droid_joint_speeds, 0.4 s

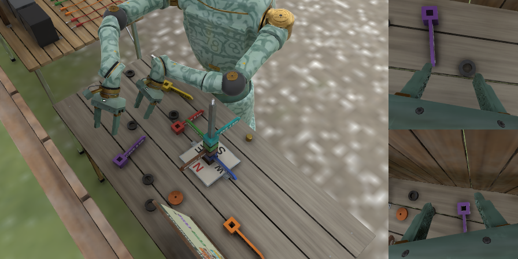R joints 110 17 -92 60 -126 75 26, 765 -115 945, 56 10 -83, 3 -99 -10, 68. L joints 93 -2 -94 86 70 -90 -83, 567 -123 825, 57 -18 -80, -40 -92 -7, 68. Torso joints 203. Base. Camera 1187 500 1871, -50 -30 -81, -50 86 -1

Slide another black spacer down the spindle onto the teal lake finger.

[0.00, 0.00, 0.00, 0.00, 0.00, 0.00, 0.00, 0.38, -0.22, -0.25, -0.16, -0.27, -0.73, 0.24, 0.35, 0.38, 0.000, 0.000, 0.000, 0.000]
